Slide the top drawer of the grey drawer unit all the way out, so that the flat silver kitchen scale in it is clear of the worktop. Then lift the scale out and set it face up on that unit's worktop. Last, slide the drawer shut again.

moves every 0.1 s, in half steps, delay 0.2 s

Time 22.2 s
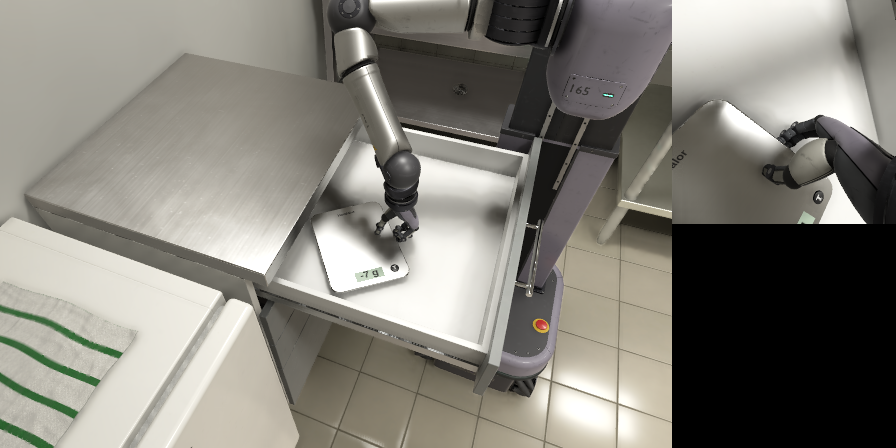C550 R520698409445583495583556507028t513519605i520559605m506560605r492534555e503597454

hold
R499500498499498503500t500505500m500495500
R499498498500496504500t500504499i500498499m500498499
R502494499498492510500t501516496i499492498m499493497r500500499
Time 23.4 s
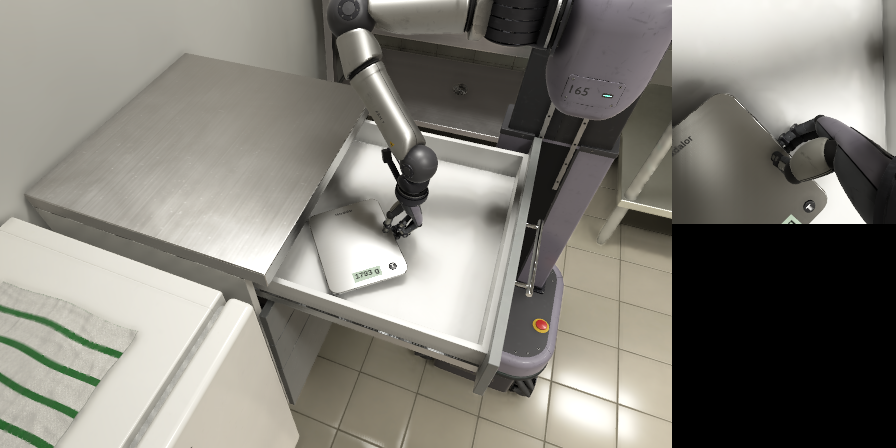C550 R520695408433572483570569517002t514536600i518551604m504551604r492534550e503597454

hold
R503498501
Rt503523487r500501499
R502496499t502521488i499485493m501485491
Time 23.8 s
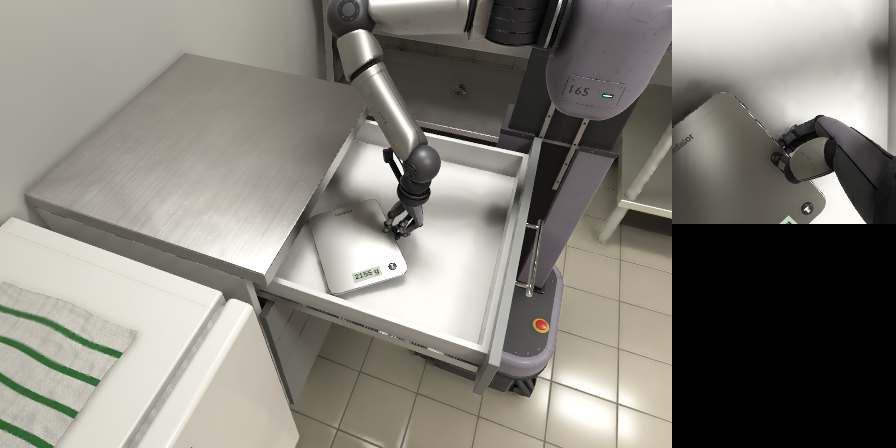C550 R520695408432572483569570518002t514536600i518551604m503551604r492534549e503597454

R499484498502500495500t501518491i500486494m501486492
R495468498504500489500t500516492i500487495m499487493r500501499
R490446498505500479500t499515493i499489495m497488493
R487428496506500472500t499514494i498490496m498489494r500501499
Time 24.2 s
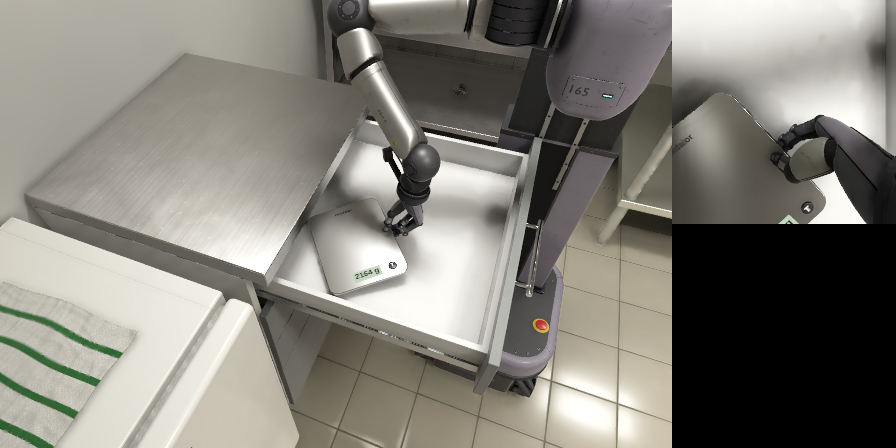C550 R520693408433572483570569518002t514536601i519550604m507550604r492535548e503597455

R484420495509498464500t500513494
R483418493511498459500t501513494i499491497m500490495
R481422494512498456500i499492497m500491495
R480428492512500453500t501516494i499489497m500488495
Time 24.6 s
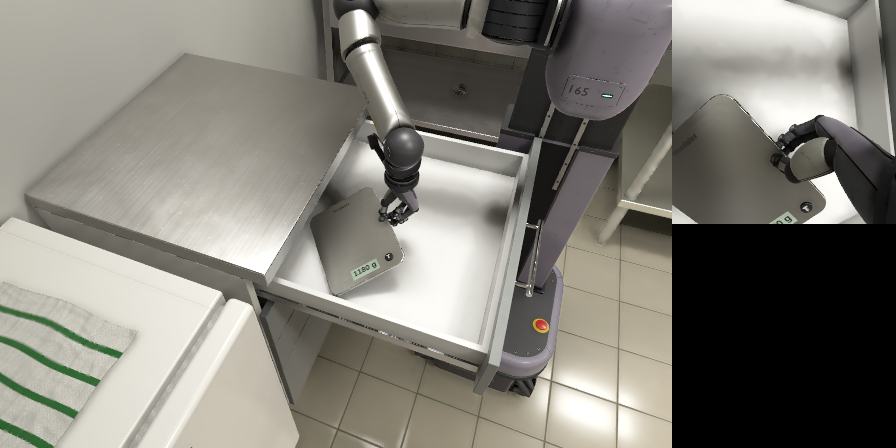C550 R517683408446583486580556521002t513535601i519549604m504550604r492536547e506598467

R479432493512500453500
R478432491512500453500
R481426489511504454500t501517492i498489495m499488494
R485418488509510455500t501519491i498488495m499487493
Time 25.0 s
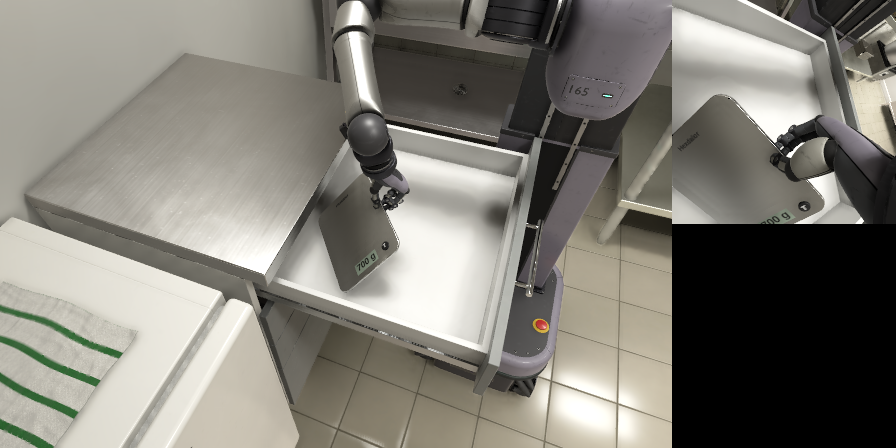C550 R514671407470595493592531524001t513535602i520548605m506549604r492536547e508599471

R495408489505522466500
R504400489503534479500
R513396491501542488500t502521490i498490496m497488494
R518394491501546493500
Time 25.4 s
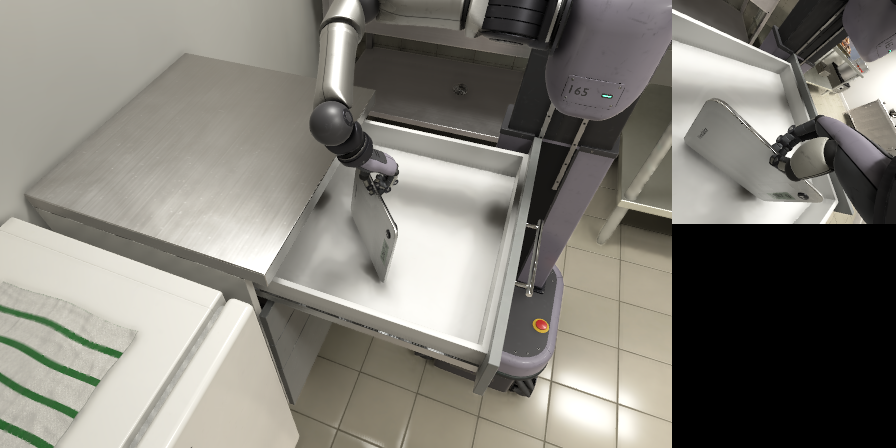C550 R513656405494600498599506515001t511533603i520546604m508547604r492536547e507597470

R518394491500548496500t505522489i498493497
R519396488501548497500t505522490i498492497
R518398491501548497500
R514400493501548497500i499490496m501489495
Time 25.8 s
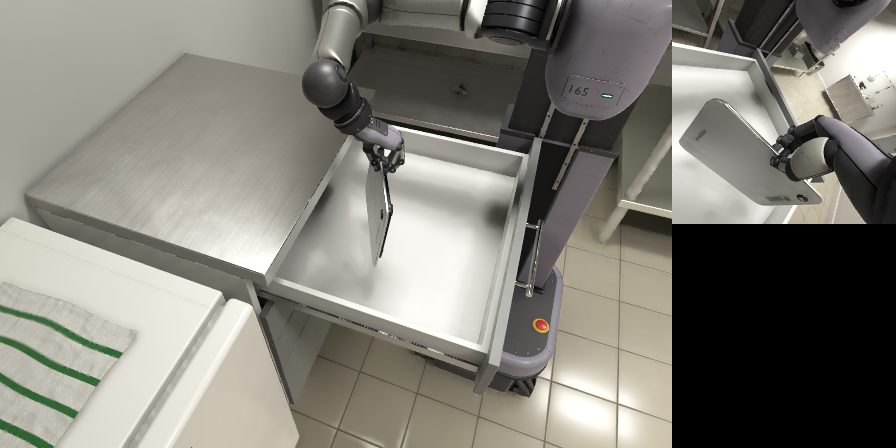C550 R515641404497600500600503492001t511534603i519546604m504547604r492536547e509599474

R504410503498548496500
R490422512498548496500
R470438529498548496500
R451454545498548496500
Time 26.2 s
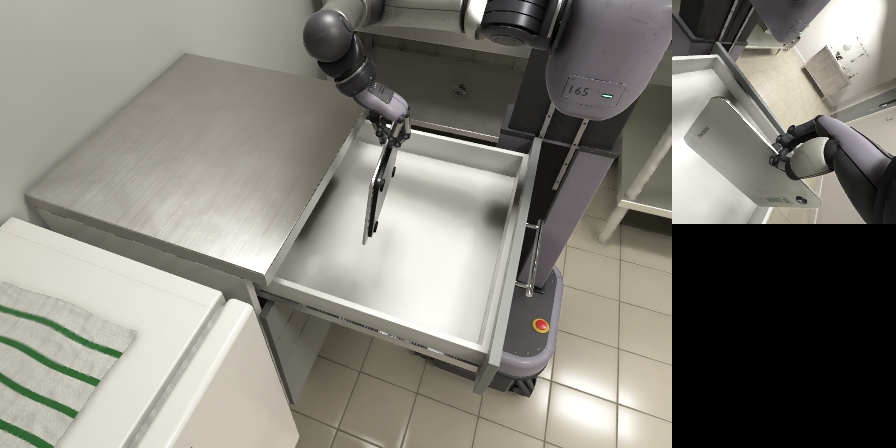C550 R516624404499600500592501461000t512534604i521546605m507547605r492536547e511602477

R430470560496548497500t504522489i497491496m497488493e531534540
R413484573496548497500
R404494580496548497500
R399500584495548498500
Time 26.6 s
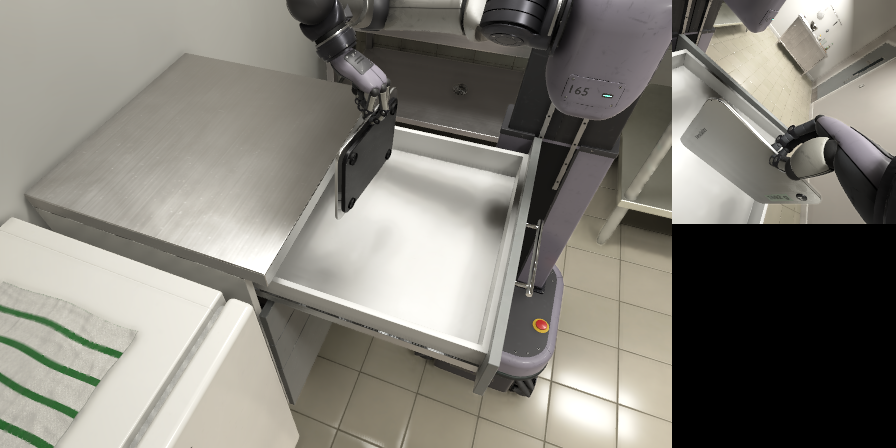C550 R505618413501600498578498437001t512534603i520547605m504547604r492536547e516608483

R397502585495548498500i498489495m501491495
R396502586495546498500e519500524
R396500586496546497500e513484522
R396500586496548497500e507474519
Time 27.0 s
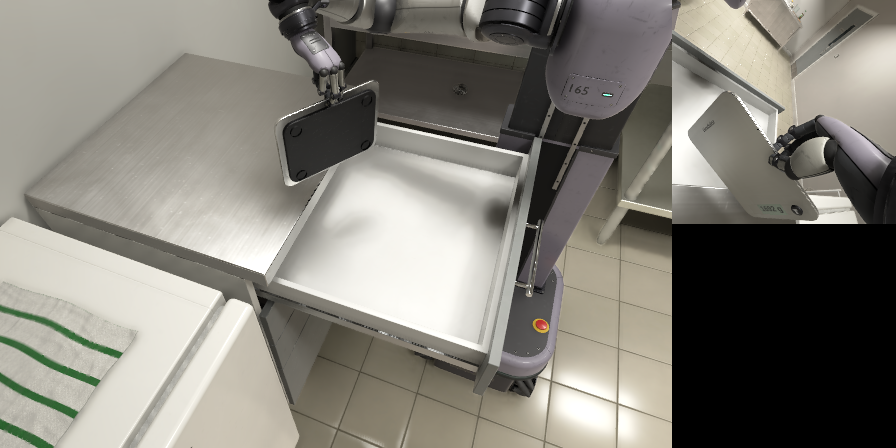C550 R490619425502600495560495420000t513534604i520548605m503546604r492536547e519611487

R395498584496548497500e500474509
R395500584497548499500
R394500583496548500500
R394500583496546500500
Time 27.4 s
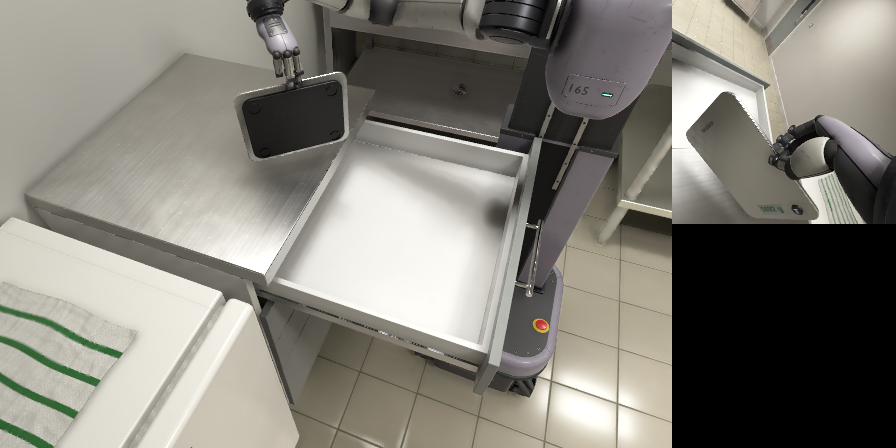C550 R470619441503600491533491406000t514534604i520548605m503546604r492536547e521608490

R398502578497544499500
R408504566502542499500
R437516530512530501500
R467528488521516503500
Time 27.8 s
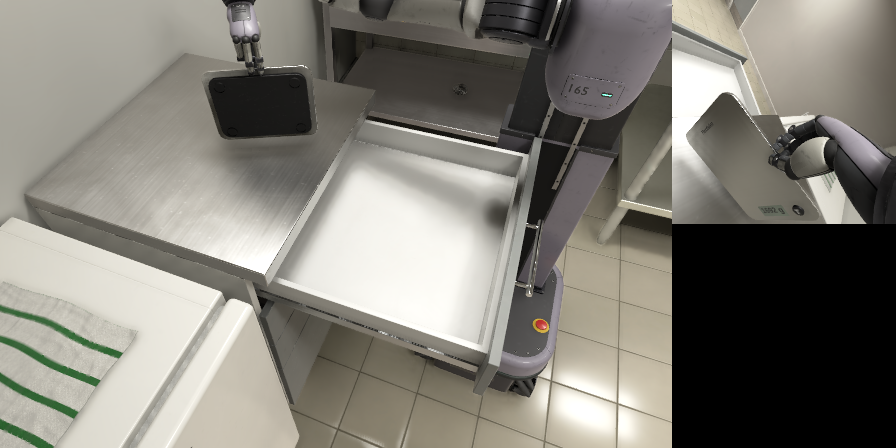C550 R452621455501599488507488401000t514534604i520548605m503546604r492536547e517603487

R490532449530506503500t501522489m501491495
R499530427535500503500
R502522428532500502500
R503516443525500501500
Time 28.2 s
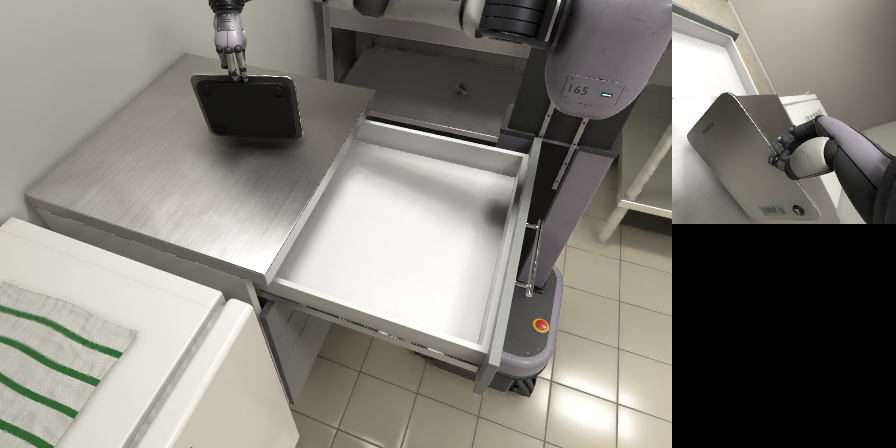C550 R448626451500600503500503400000t513534603i520548605m505546604r492536547e515601484

R501512466
R502508486506500499500
R502502495
hold
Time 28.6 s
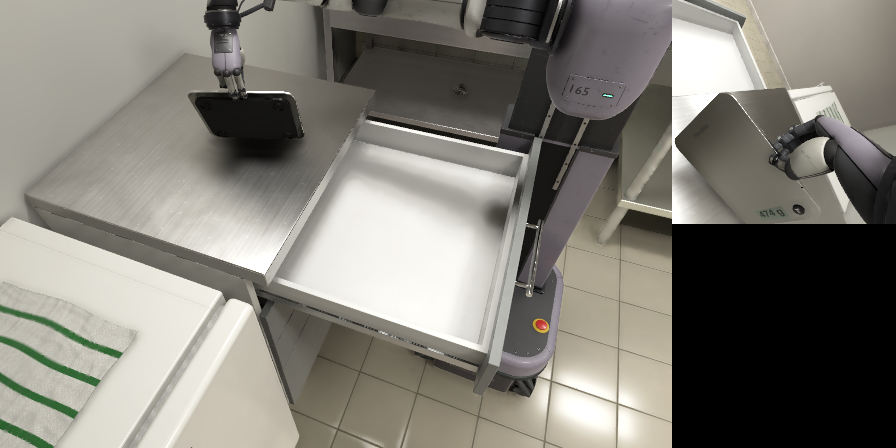C550 R448628444500599514499514401000t513535603i520548605m505547604r492536547e513599482

hold
hold
R503500492504500500500
R501506484512500501500
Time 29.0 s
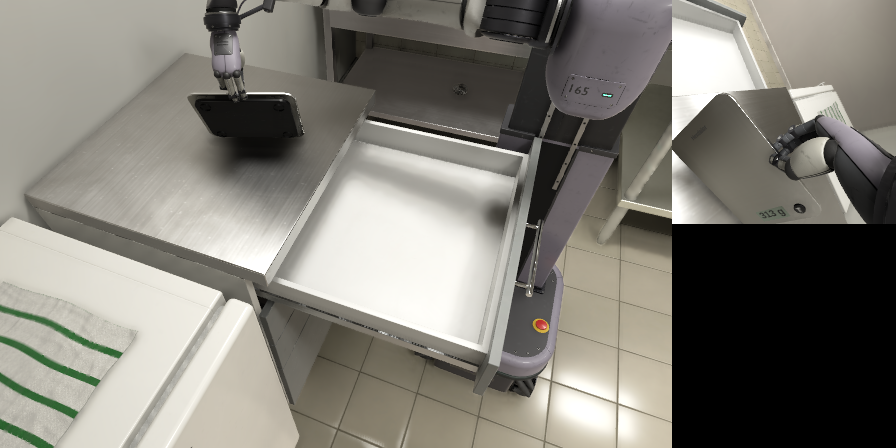C550 R448628444500599514500514401000t513535603i520548605m505547604r492536547e513599482

R502516468522500500500
R501522453531500500500
R503530443538500501500
R503536438543500501500
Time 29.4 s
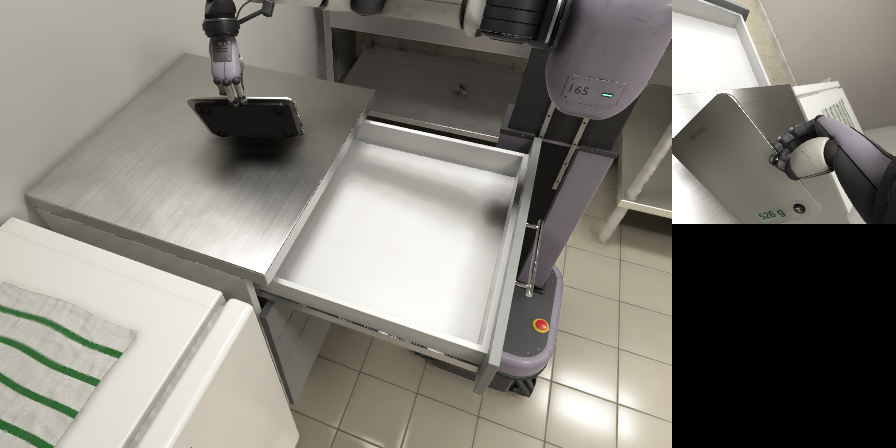C550 R448630440500597525500525403000t513535603i520548605m505547605r492536547e512597479

R503544440546500502500
R503548443546500502500
R503556447545500500500
R503564447545500500500
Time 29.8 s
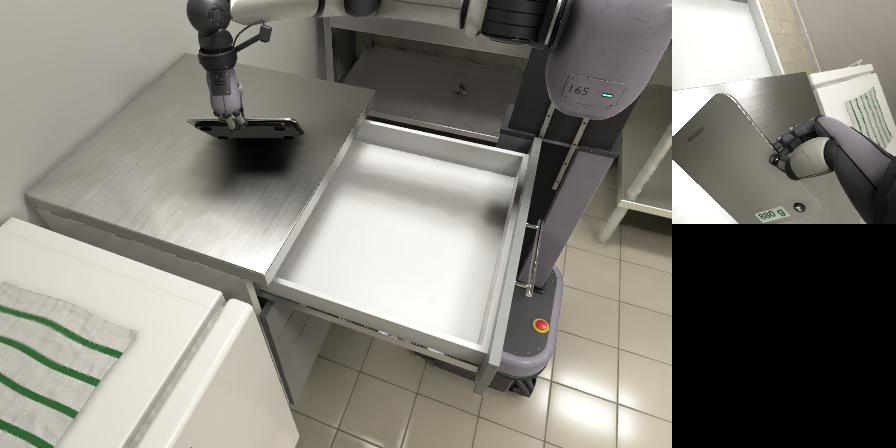C550 R448637431500587549500549413000t513535603i520548605m505548605r492536547e507594470

R503572449542500499500t502520490i497487494
R503574453538500501500
R503572462528498502500
R503564474516498501500
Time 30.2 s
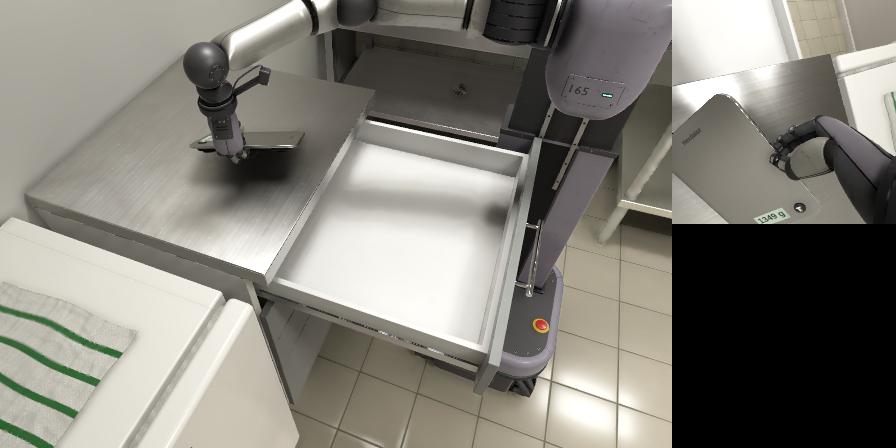C550 R448647424501574567500567426000t513535603i519548605m505548605r492536547e504592458

R502552486504500500500t503519491m499487493
R504538494497500499500
R502526499491500500500
R502518499489500501500
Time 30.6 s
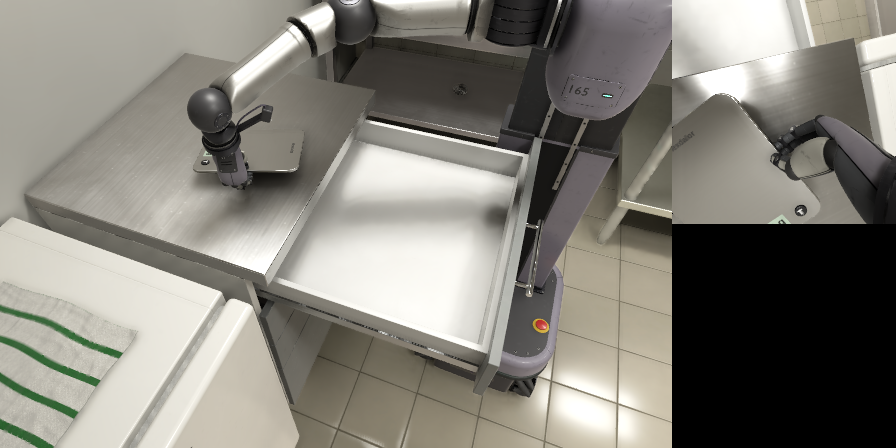C550 R448658420500567574500574433001t512536602i519550605m505549606r492536547e503594446

R503510501t503517492i498484493m500485491
hold
hold
R503500501
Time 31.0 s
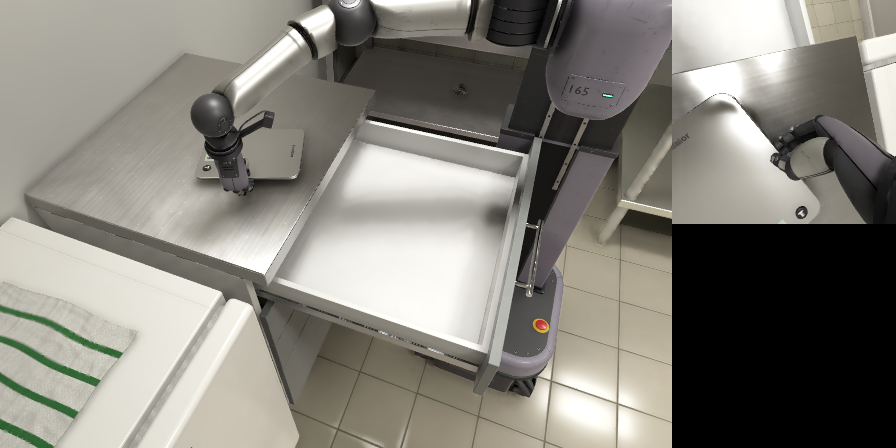C550 R448661420500570571500571430002t513536602i519551606m507550606r492536547e503595447

hold
hold
R503498501493500499500t501509497i499491497m497492496
R503498501488500499500t500499500i500499500m500499500
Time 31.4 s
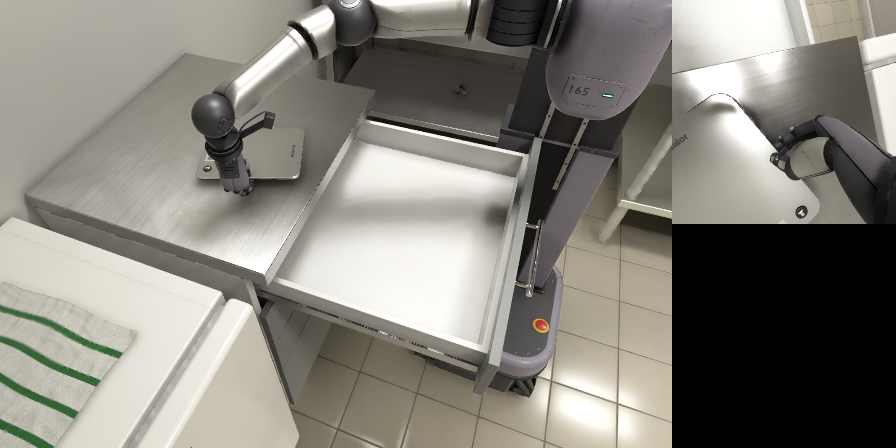C550 R448661420500570571500571430002t513536602i520551606m508550606r492536547e503595447

R503496501479500499500t500498500i500501500m501501500
R503494501471500501500t500497500i499502499m501502499
R504494503466500499500t500496500i499503499m500503499
R502494504464500500500t500490501i499507499m500507498r500499502
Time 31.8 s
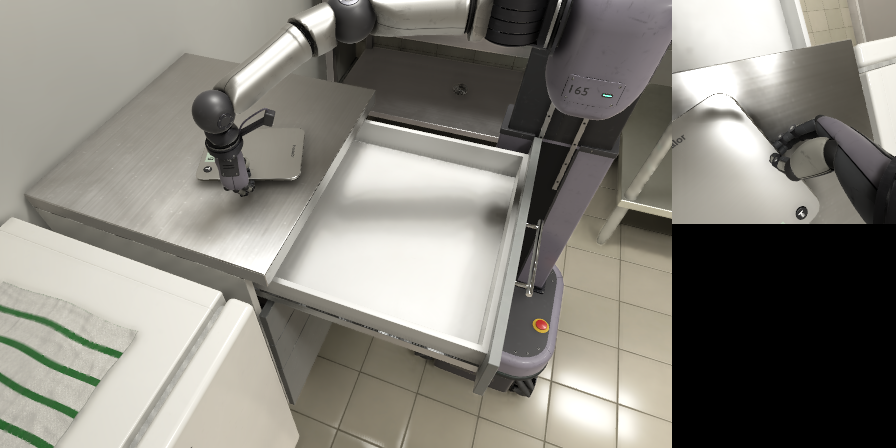C550 R448661420500575566500566425006t513535602i520553606m509553607r492536547e503595449

R502496504464500500500t500482502i500514500m499514499r500499504
R502496504467500501500t499479502i500515500m498516499r500498505
R502496504471500501500t499484501m498511500r500499505
R503496501478500500500i500504500m498505500r500500505
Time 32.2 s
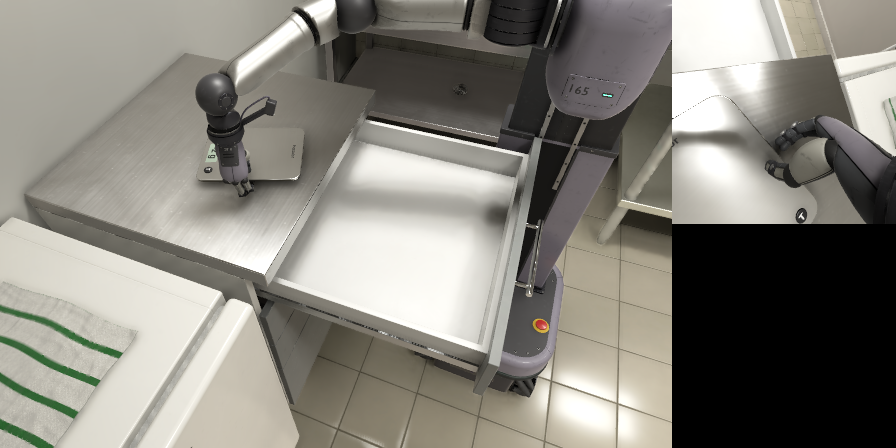C550 R448661419500588548500548412036t513518604i519566605m508566605r492534550e504595460

Rt500496500r500500503
R502498499m499500500r500500502
hold
Rt500499500
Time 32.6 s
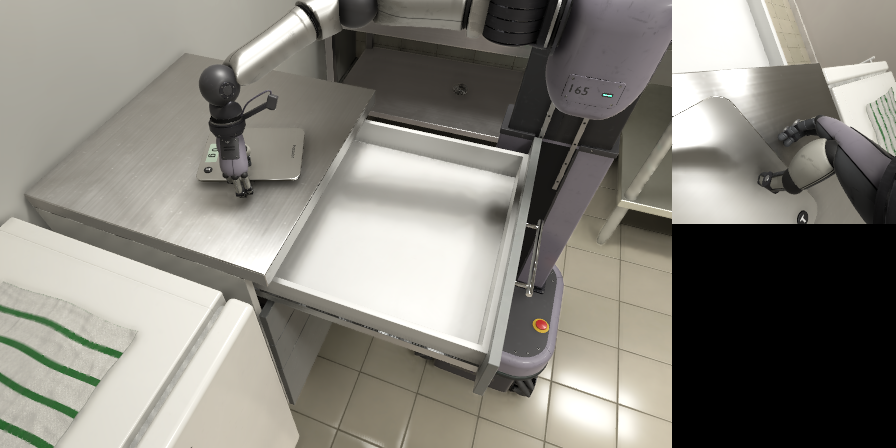C550 R448661419500592539500539408049t512509605i519571605m506571605r492534555e505595464

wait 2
R504494489
R504486476
R503466465504500500500
R508448458509498500500t500504500i500496500m500496500
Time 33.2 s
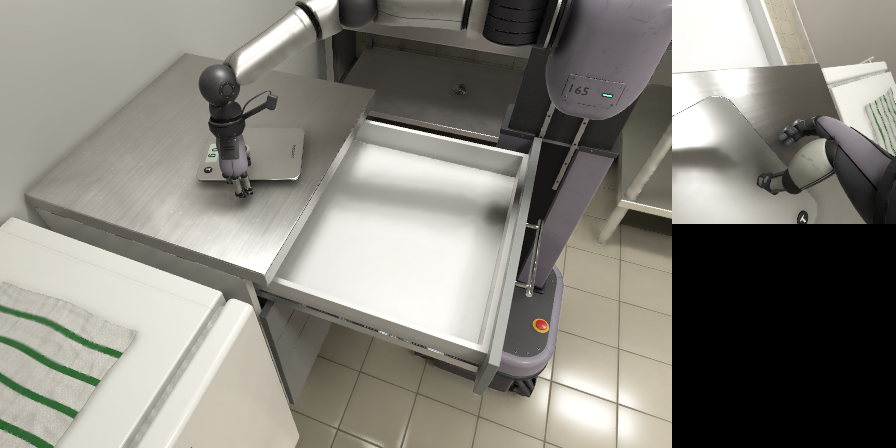C550 R448661419500592539500539408050t512508605i519571605m505571605r492534555e505595463

R531444451512492501500t500512500i500488500m500488500
R560454445513486503500m500488500
R593474444513478503500t500511500m500489500
R615492444511472504500t500504500i500495500m500495500
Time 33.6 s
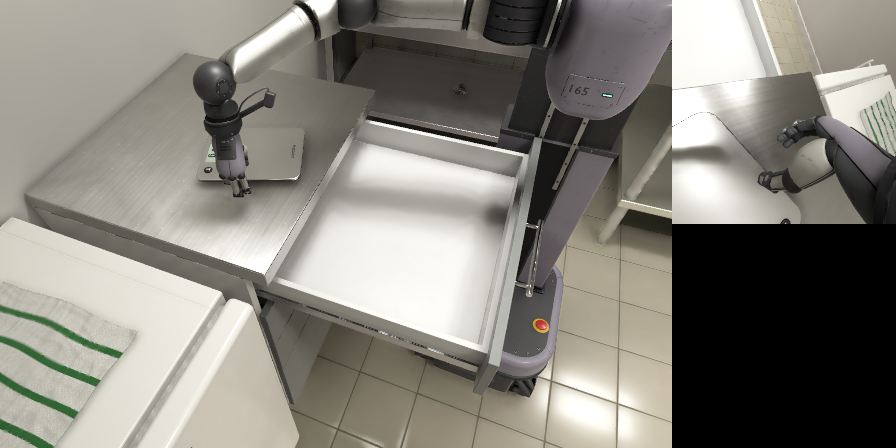C550 R449655413500591542501542409041t512512605i519566606m505566605r492534555e504594460

R628502442511468504500t500504500m500497500
R633508444511468504500t501508498i500494499m500495499r500500499
R635508443510468502500t500501500i500499500m500499500r499500500
R635508443510468502500t500499500m500501500r500500501
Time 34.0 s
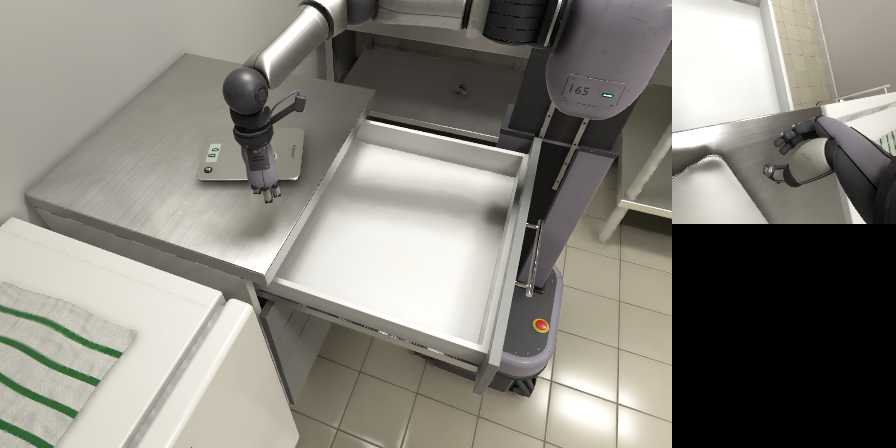C550 R466652403491587548513549414023t512522605i519557606m505556605r492534555e505593463

R635508443510466502500r500500501
R633510444510466502500e490496454
R633512444510466502500e489496443
R633514444511468504500t500504500i500495500m500496500e490496431
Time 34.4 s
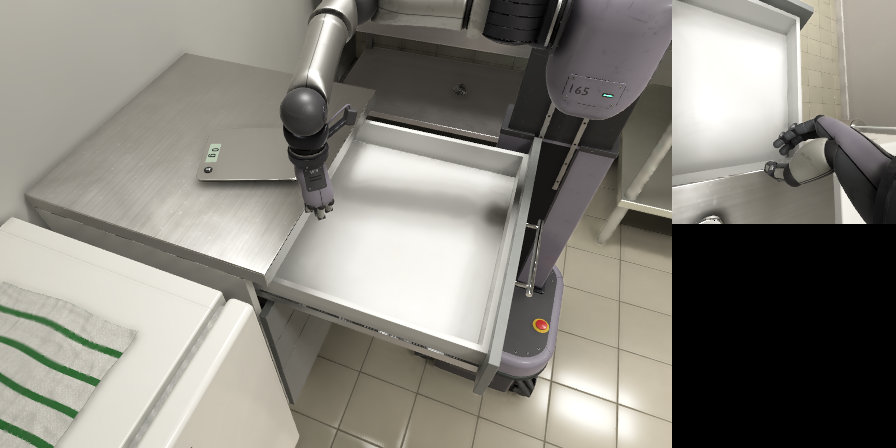C550 R490653393479584550530555422020t512523604i519556606m505555605r492534556e504593458

R633516444509468504500t500505500i500494500m500495500e494494416
R633518444509468504500t500505500i500494500m500495500e498496403
R634520446507468505500t500504500i500495500m500495500e503498395
R634522446507468505500t500504500m500496500
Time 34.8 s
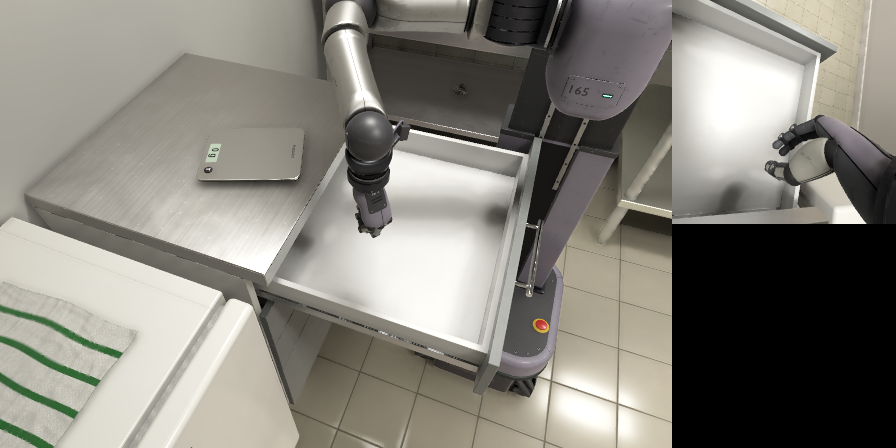C550 R512656383467580550542560432012t513527604i520551606m505552605r492534556e503592445

R634524446505468506500t501509497i499494498m500495498r500500499
R632526447506466508500t500502500i500499500m500499500
R632528447506466508500e547508367
R632526447506468508500e560514367
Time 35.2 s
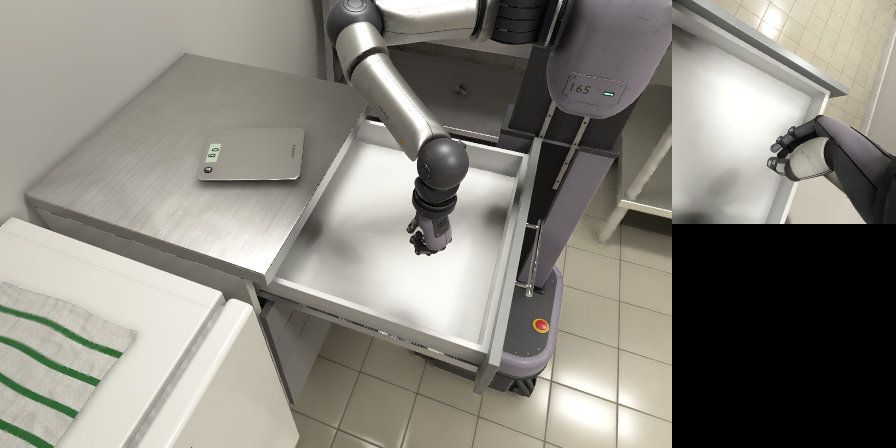C550 R533660374455576546552565444000t513533603i519545605m505546604r492534555e506591425

R630528448506468508500e570518373
R631528450506468508500r500500501e586518376
R632530447506468508500
R630534450506468508500e604530396
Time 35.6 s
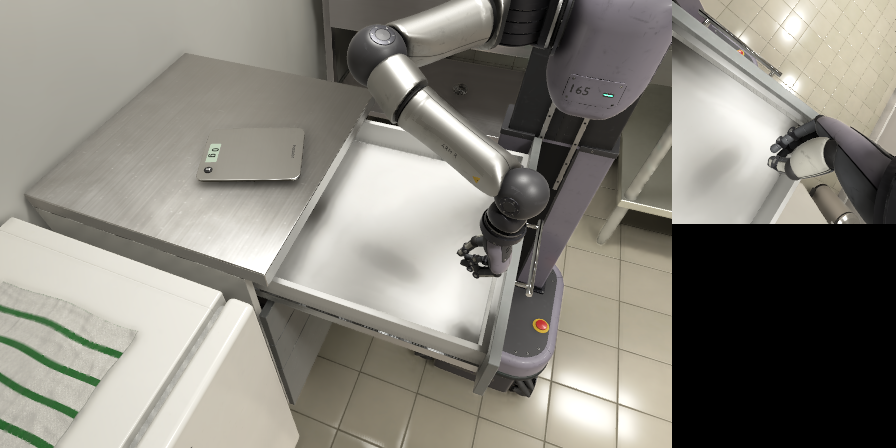C550 R552664366444572541557569456003t513531604i520547606m505547605r492534555e513593408

R614554456505472506500
R592576465505476506500
R556596478504484507500
R527604491e555562477
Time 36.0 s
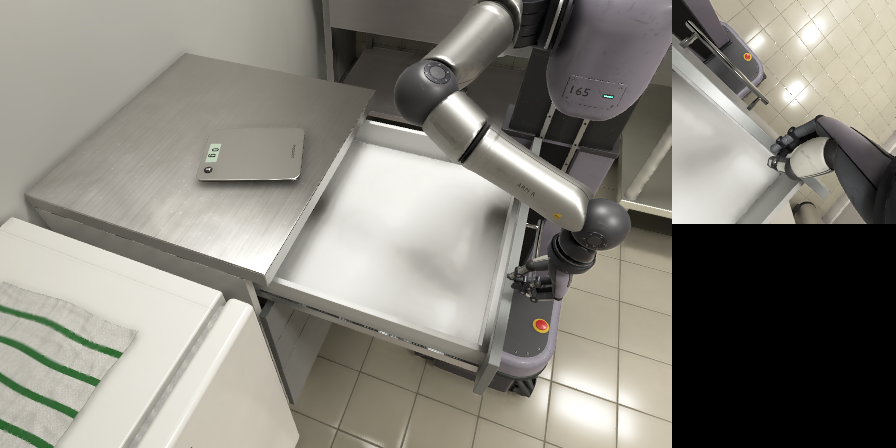C550 R574671356433567532561574471003t513531604i520547606m505547605r492534556e535600387

R506590499502496504500e532554493
R499568503e518544500
R499540503
R501518502498500501500
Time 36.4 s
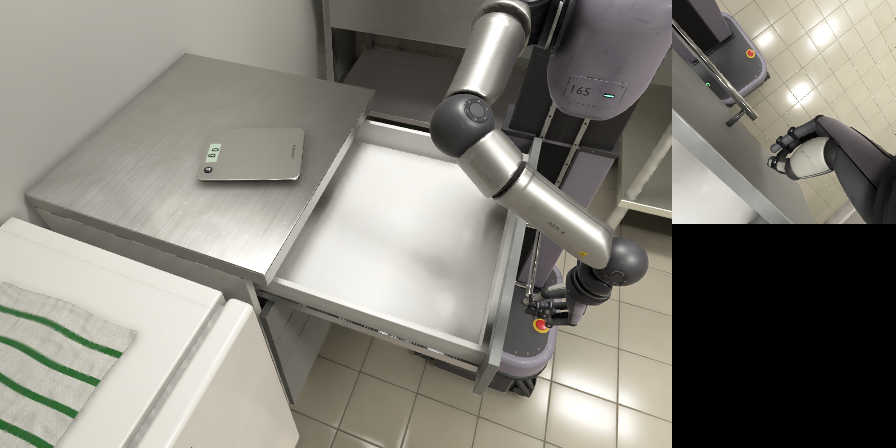C550 R579686354430565530560576475003t513531604i520547606m505547605r492534556e541607384

hold
hold
hold
R489500505
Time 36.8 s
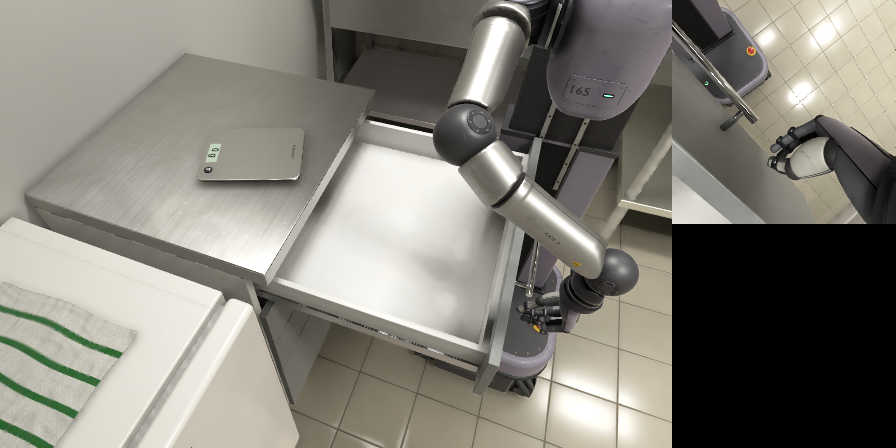C550 R579691354429564529560577476003t513531604i520547606m505547605r492534556e543610384

R476502510
R463504516
R454506521501500502500
R439504526502500504500e458494523
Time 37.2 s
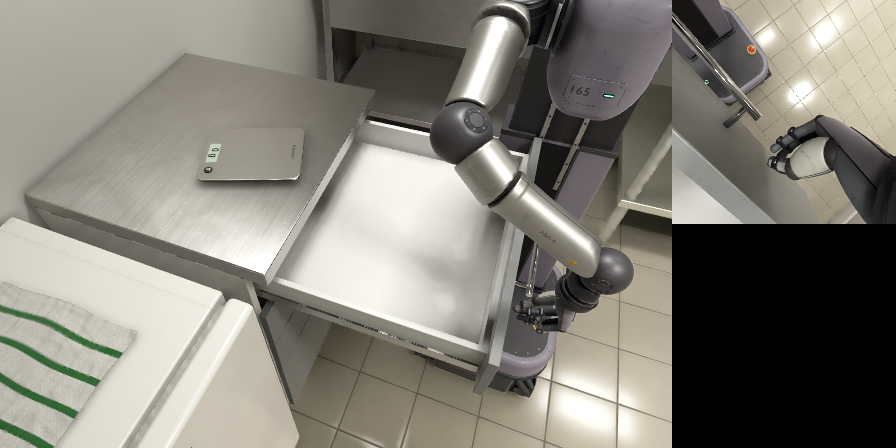C550 R576691356429565529560576475003t513531604i520547606m505547605r492534556e540609385

R419502534504500507500e444490535
R395502544504500509500t500494502e433488545
R376504551505500511500t500492503e428482552
R369504555505500511500t499490503e427478559
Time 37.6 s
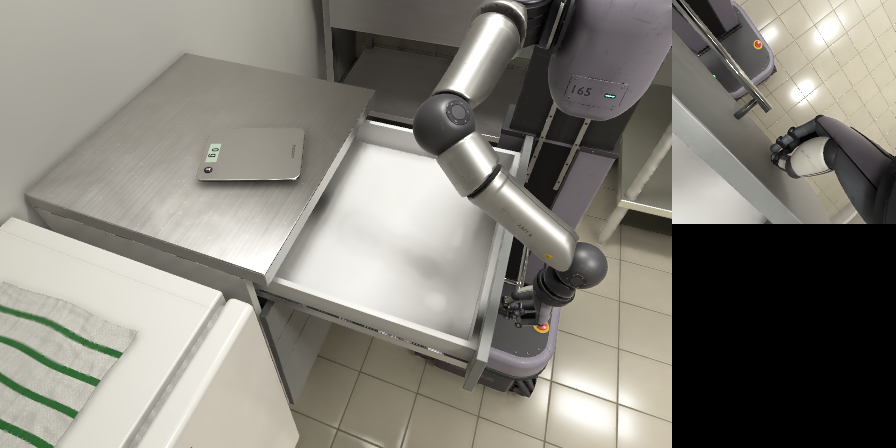C550 R565692360428562530558578476000t513538602i520547606m505547605r492534556e532608390

R367502556504500512500t499490503e430480565
R370500557504500512500t499490503
R371500556505500513500t498490502
R370500557506500513500t498489502e446480570
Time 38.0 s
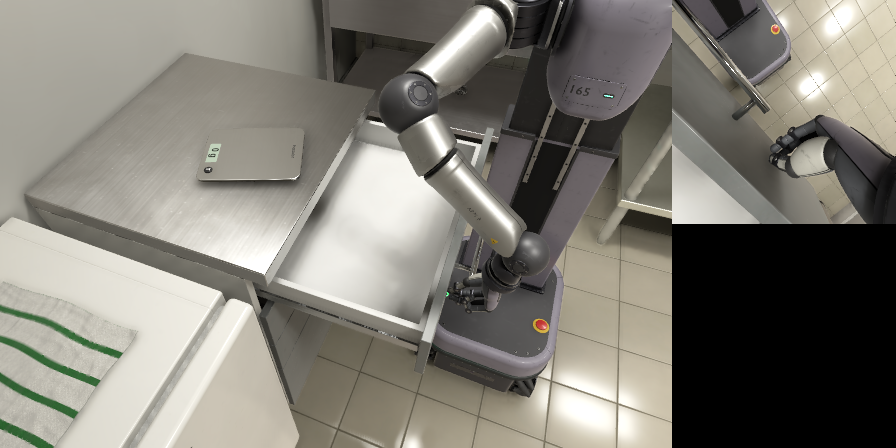C550 R546692368425558531554581478000t514535604i520547606m505547605r492534556e523605397

R369500555506500513500e452484569
R369498555506500513500t499490502e455484572
R369498555505500513500t499490502e463486568
R369498555504500512500t499490502e464486572
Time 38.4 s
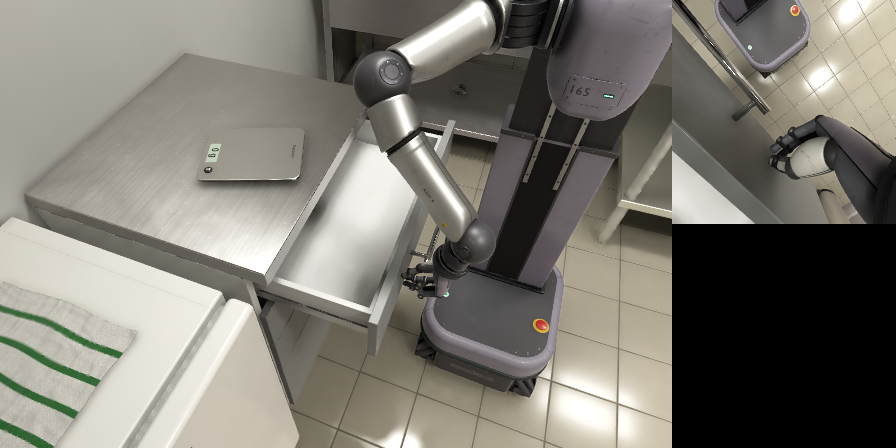C550 R522692378421551533548586481002t513533604i520547606m505547605r492534556e512601411

R369500555504500512500e471486566
R369500555506500513500e476494564
R370500554506500513500t499491502
R380498551505500511500
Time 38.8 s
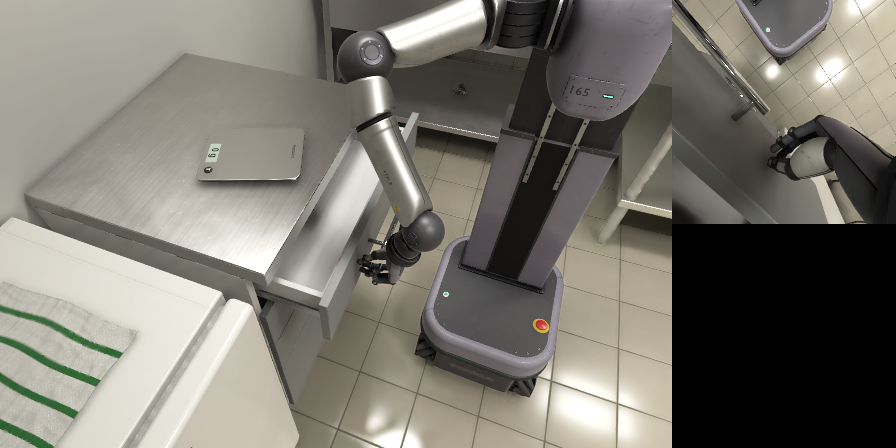C550 R501692387418546534542589483004t513531605i520547606m505547605r492534556e507599422

R393498545503500510500
R415498536502500508500
R437498527501500506500t500495501
R452498520503500505500t500497500
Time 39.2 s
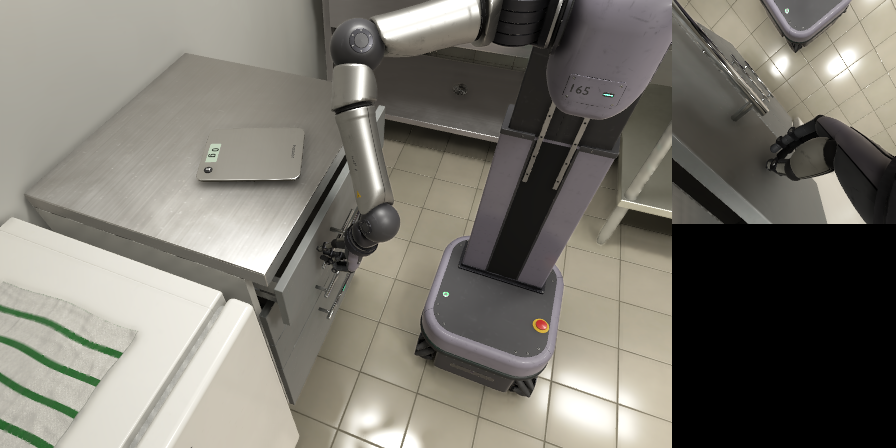C550 R482692394415540535537591485008t512527606i520547606m505547605r492534556e505598429

R459498516t500499500
R463498516t500500499
R467498514501500502500t500501500e497502517
R479498511t500503500
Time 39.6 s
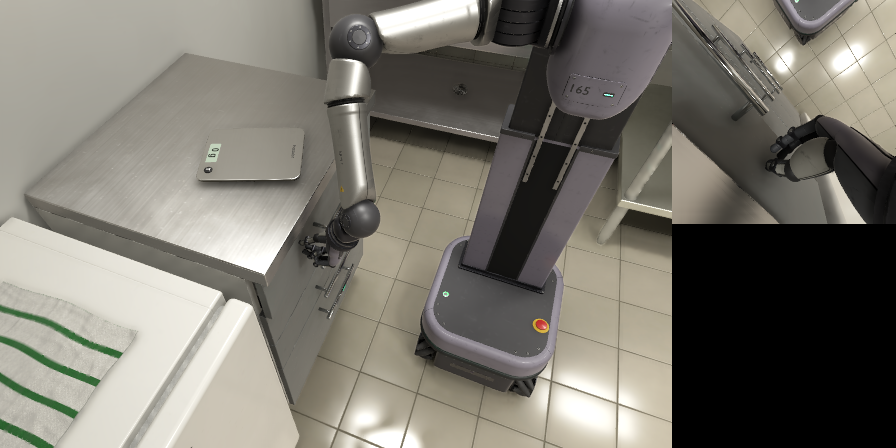C550 R475692398415538536535593486008t512526605i520547606m505547605r492534556e504598431

R491498504t500504500
Rt500503500
Rt500502499
hold
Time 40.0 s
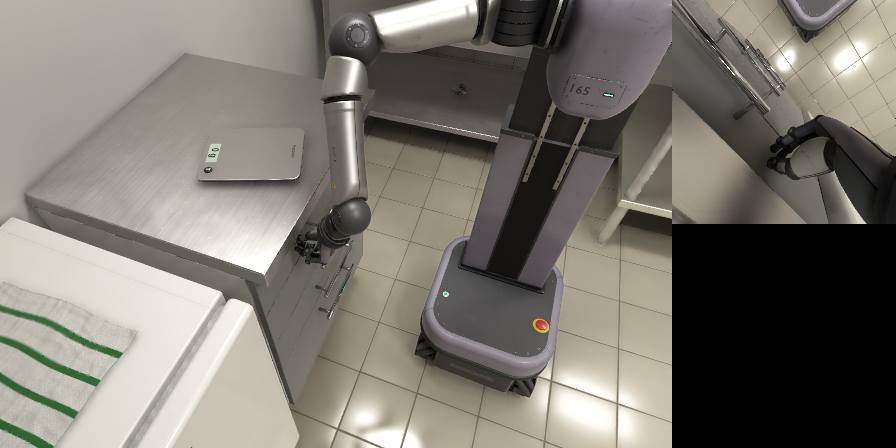C550 R472692399414538535535593486003t512531605i520547606m505547605r492534556e504598433

hold
R513500495t500499500
R527498491t500495500i500504499m500504500
R550492479499500498500t500490501i500509500m500508500
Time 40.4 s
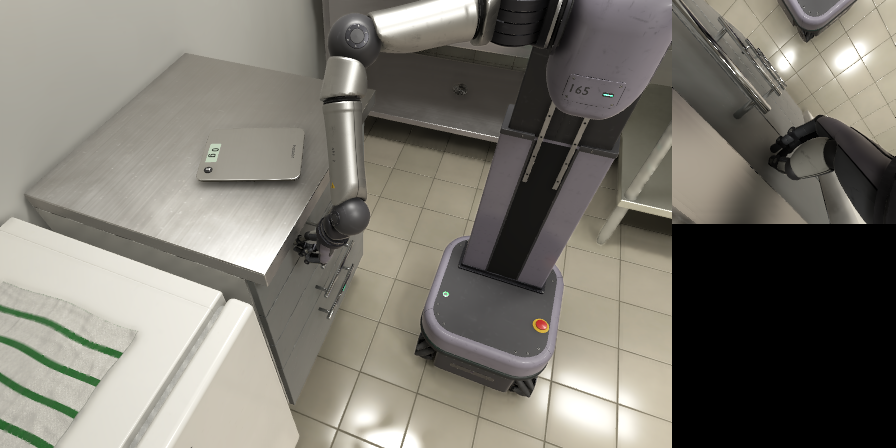C550 R472692399414538536535593486002t512532604i520547606m505547605r492534556e504599433

R569484472498500496500t500496501i500504500m500504500
R586468466496500493500t500490500i500509500m500509500e501488493
R593454462496500491500t500486500i500514500m500514500
R589444464495500489500
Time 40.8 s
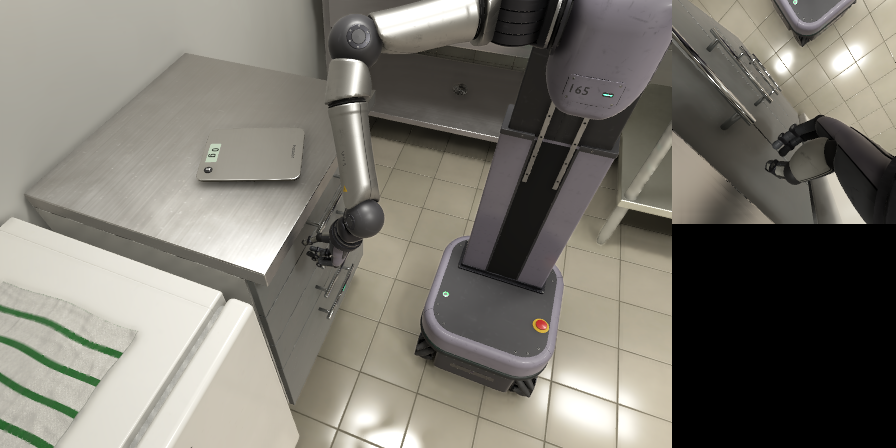C550 R480691395415539535536592485015t512526605i520553606m505553605r492534556e504598431

R580444467495500489500
R563454475497500490500
R545466482
R527480491
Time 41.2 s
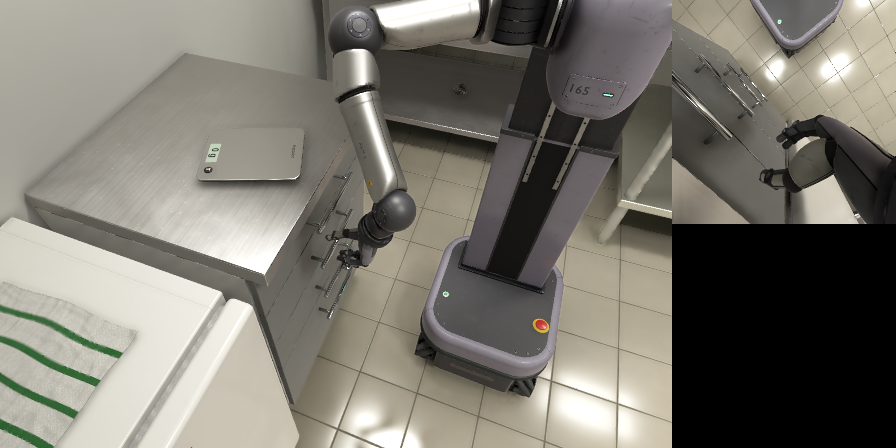C550 R494683389417545534541589483042t512513605i520567606m505567605r492534556e504594430

hold
hold
R502498499
hold
